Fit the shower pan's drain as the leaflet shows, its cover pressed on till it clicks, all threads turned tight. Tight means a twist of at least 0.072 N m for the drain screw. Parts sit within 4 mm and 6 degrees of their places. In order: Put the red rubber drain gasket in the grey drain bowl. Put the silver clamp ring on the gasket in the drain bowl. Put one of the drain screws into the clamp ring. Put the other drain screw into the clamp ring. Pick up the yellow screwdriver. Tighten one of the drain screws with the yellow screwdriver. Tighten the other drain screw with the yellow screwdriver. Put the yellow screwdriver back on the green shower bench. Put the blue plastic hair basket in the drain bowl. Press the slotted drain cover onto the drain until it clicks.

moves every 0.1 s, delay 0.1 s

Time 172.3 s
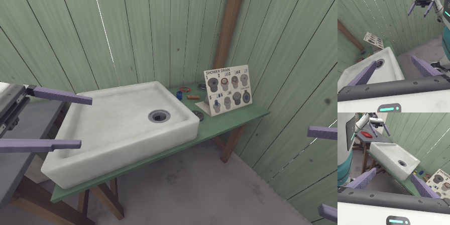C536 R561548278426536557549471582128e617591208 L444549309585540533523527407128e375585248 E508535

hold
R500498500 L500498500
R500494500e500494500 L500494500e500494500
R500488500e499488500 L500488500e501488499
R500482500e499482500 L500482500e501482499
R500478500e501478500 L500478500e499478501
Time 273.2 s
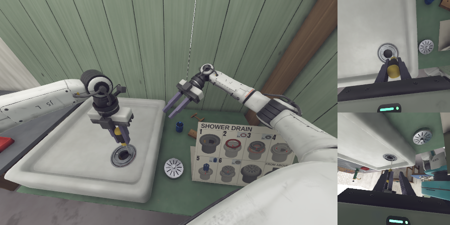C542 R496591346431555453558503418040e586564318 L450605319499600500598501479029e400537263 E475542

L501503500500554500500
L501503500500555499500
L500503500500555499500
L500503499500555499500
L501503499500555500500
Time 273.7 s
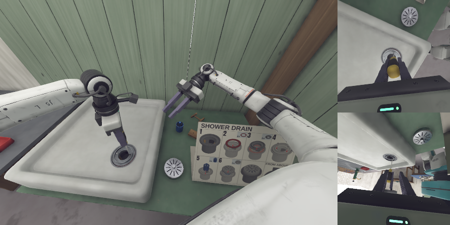C542 R496591346431555453558503418040e586564318 L450605319500600500533500406029e400537263 E475542

L501503500500554500500
L500503500499554500500
L500503500499555500500
L500503500500555500500
L500503500500555500500
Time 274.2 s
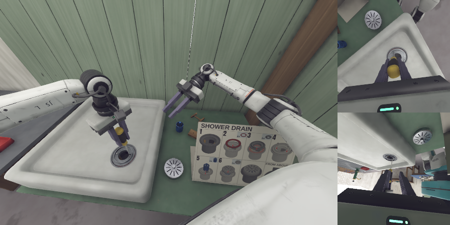C542 R496591346431555453558503418040e586564318 L450605319499600500437500423029e400537263 E475542

L500503500500555500500
L500503500499554500500
L500503500499554500500
L500503500500551500500
L500503500500532500500
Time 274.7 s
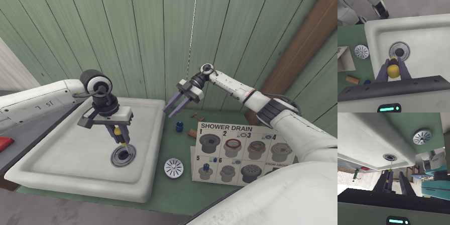C542 R496591346431555453558503418040e586564318 L450605319500600500401500514029e400538263 E475542

L500503500500512500500
hold
hold
L500499500500493500500
L500495500500482500500
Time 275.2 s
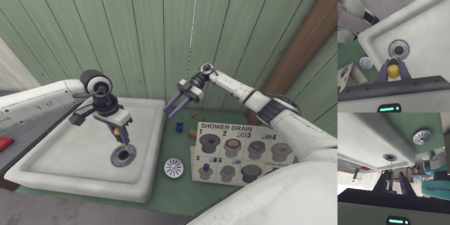C542 R496591346431555453558503418040e586564318 L450605319500600500409499541029e400538263 E475542

L500494500500468499500
L500497499500457499500
L500499500500451500500
L501500500500450500500e501494500
L501500500500450500500
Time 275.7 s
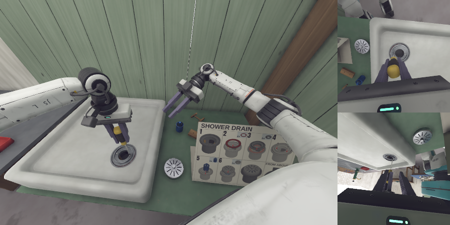C542 R496591346431555453558502418040e586564318 L450604319500600500403500477029e400537263 E475542

L500500499500450500500
L500499500500450500500
L500500500500450499500
L500500500500450499500
L500500500500450500500
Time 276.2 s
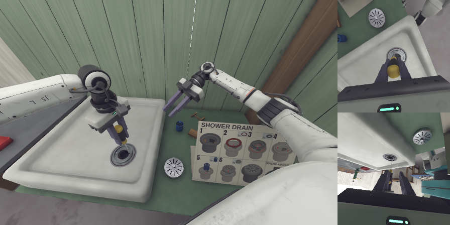C542 R496590346431555453558503418040e586563318 L450602319500600500463500407029e400534263 E475542

L500500500500450500500
L501500500500450500500
L500500500500450500500
L500500500500450500500
L500499500501450500500
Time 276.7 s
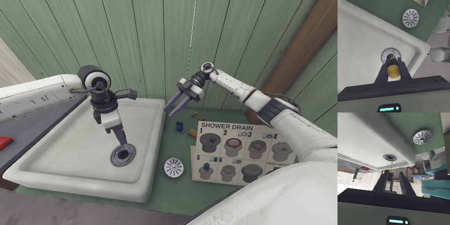C542 R496590346431555453558502418040e586563318 L450602319500600500555500417029e400534263 E475542

L500499501501450500500
L500500501500450500500
L500500500500450500500
L500500500500450500500
L500500500500450500500
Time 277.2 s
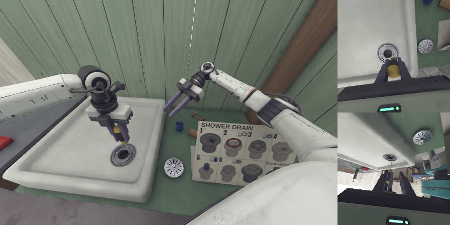C542 R496590346431555453558502418040e586563318 L450602319500600500600500497029e400533263 E475542

L500500500500450500500
L500500500500450500500
L500499500500450500500
L500500500500452500500
L500504500500463499500
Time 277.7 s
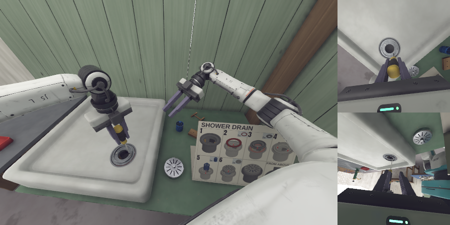C542 R496590346431555453558502418040e586563318 L450602319500600500559500580029e401532263 E475542

L500508500500480499500
L500506500500511500500
L501503500500539500500
L501503500500552500500
L501503500500554500500
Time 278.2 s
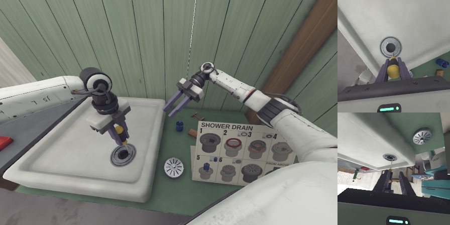C542 R496590346431555453558503418040e586563318 L450604319499600500553500585029e401533263 E475542

L500503500500554499500
L500503500500555499500
L500503500500555499500
L501503500500554500500
L501503500500554500500
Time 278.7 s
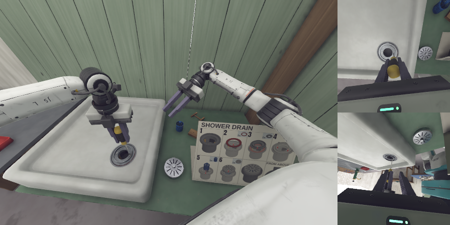C542 R496590346431555453558503418040e586563318 L450604319499600500600501499029e401534263 E475542

L500503500500555499500e498500499
L500503500500555499500
L500503499500555499500
L501503500500555500500
L501503500500554500500
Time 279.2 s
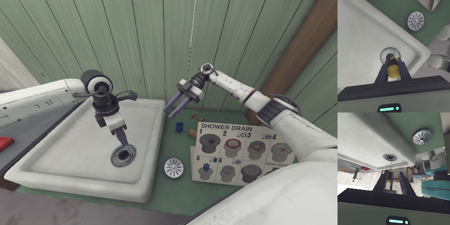C542 R496591346431555453558503418040e586564318 L450605319499600500551501414029e400536263 E475542

L500503500500554499500
L500503500500555499500
L500503500500555500500
L501503500500554500500
L500503500499554500500
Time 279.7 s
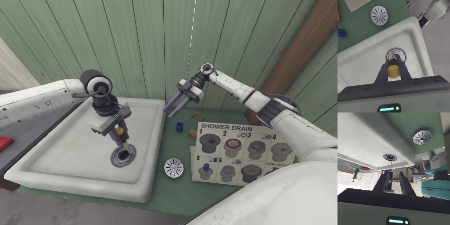C542 R496591346431555453558503418040e586564318 L450605319499600501453500411029e400537263 E475542

L500503500499555500500
L500503500500555499500
L500503500500554499500
L500503500500554500500
L501503500500551500500
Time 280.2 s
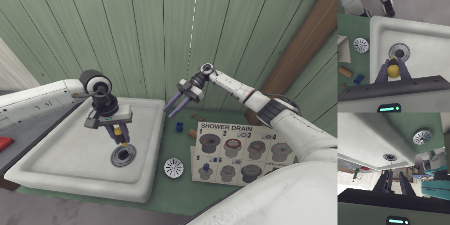C542 R496591346431555453558503418040e586564318 L450605319500600500400500493029e400537263 E475542

L500503500500532500500
L500503500
L500503500500503500500
hold
hold
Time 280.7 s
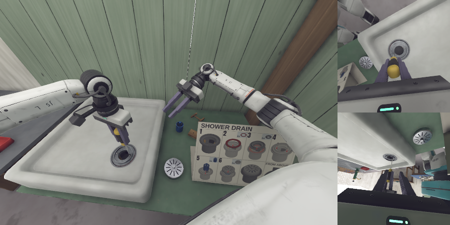C542 R496591346431555453558503418040e586564318 L450605319499600500408499540029e400538263 E475542

L500499500500492499500
L500495500500482499500
L500494500500469499500
L500497500500457500500
L500500500500451500500e500496500
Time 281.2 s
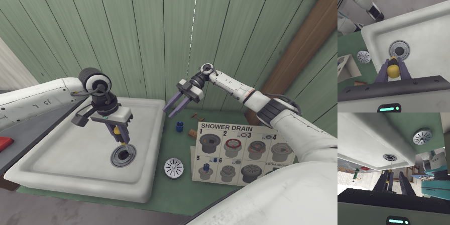C542 R496591346431555453558502418040e586564318 L450604319500600500401500514029e400537263 E475542

L500500500500450500500
L500500499500450500500
L500500499500450500500
L500499500500450499500
L500499500500450499500
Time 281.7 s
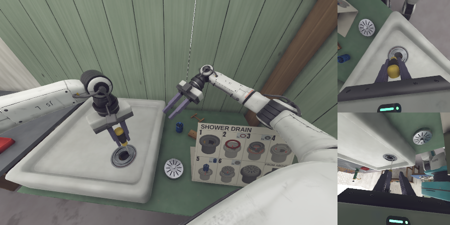C542 R496593346431555453558502418040e586564317 L450605319499600500431500427029e400537263 E475542

L500500500500450500500
L501500500500450500500e501495500
L501500500500450500500
L500499500500450500500
L500499500501450500500
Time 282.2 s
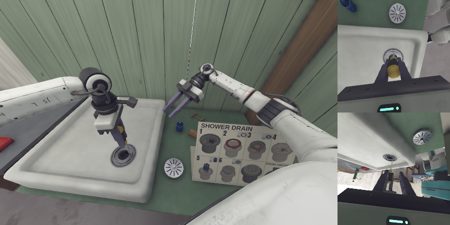C542 R496591346431555453558502418040e586563318 L450603319500600500530500404029e400534263 E475542

L500500500501450500500
L500500501500450500500
L500500501500450500500
L500500500500450500500
L500500500500450500500
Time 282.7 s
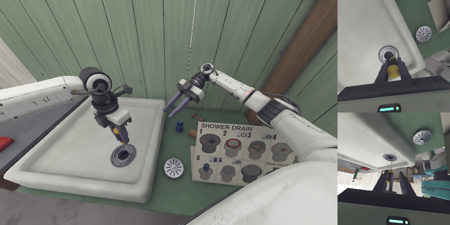C542 R496591346431555453558502418040e586564318 L450603319500600500592500460029e400534263 E475542

L500500500500450500500
L500500500500450500500
L500499500501450500500
L500499500501450500500
L500500500500450500500
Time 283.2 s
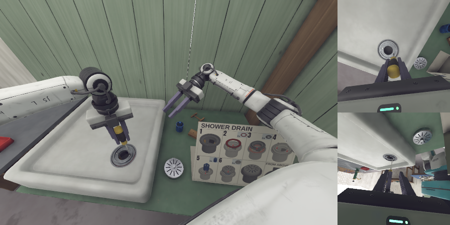C542 R496591346431555453558502418040e586564318 L450603319500600500585500553029e400533263 E475542

L500501500500452499500e500496500
L500504500500463499500
L500507500500480500500
L500507500500511500500
L501503500500539500500
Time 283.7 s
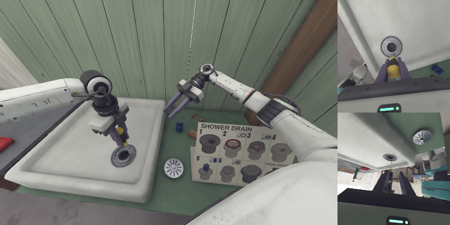C542 R496592346431555453558502418040e586564318 L450606319500600500528500596029e400533263 E475542

L500503500500551500500
L500503500500554500500
L500503500500555500500
L500503500500555500500
L500503500500555500500
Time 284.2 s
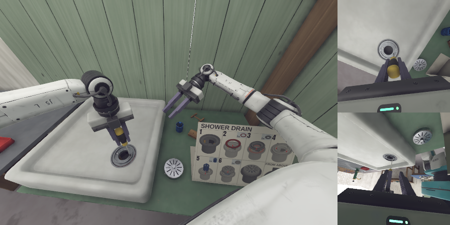C542 R496592346431555453558503418040e586564318 L450606319499600500592501539029e401534263 E475542

L500503500500555499500
L500503500500555499500
L501503500500554500500
L501503500500554500500
L501503500500555500500
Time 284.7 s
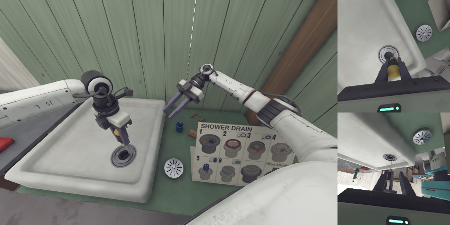C542 R496592346431555453558503418040e586564318 L450606319499600500582501442029e400535263 E475542

L500503500500555499500
L500503500500555499500
L500503500500555499500
L501503500500554500500
L501503500500554500500
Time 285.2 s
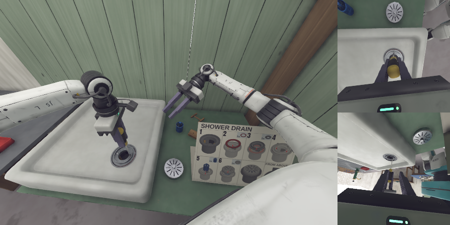C542 R496592346431555453558503418040e586564318 L450606319499600500493500400029e400537263 E475542

L501503500499555500500
L500503500499555499500
L500503500500555499500
L500503500500555500500
L501503500500554500500
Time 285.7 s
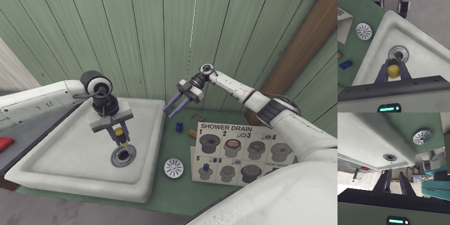C542 R496592346431555453558503418040e586564318 L450606319500600500411500454029e400537263 E475542

L500503500499554500500
L500503500499551500500
L500503500500532500500
L500503499500512500500
hold
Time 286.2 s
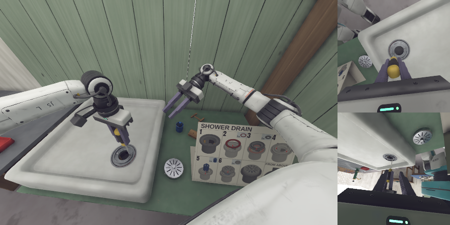C542 R496592346431555453558503418040e586564318 L450606319499600500408499539029e400538263 E475542

L500503500
L500502500500499499500
L500499500500493499500
L500495500500483500500
L501494500500469500500e501492500
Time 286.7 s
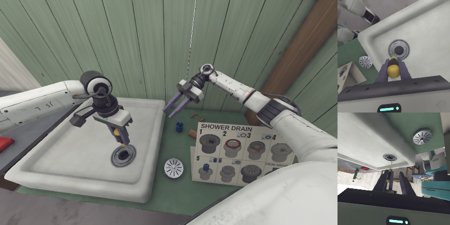C542 R496592346431555453558502418040e586564318 L450606319500600501407500536029e400538263 E475542

L500497500500457500500
L500499500500451499500
L500500500500450499500
L500500499500450500500
L500500499500450500500
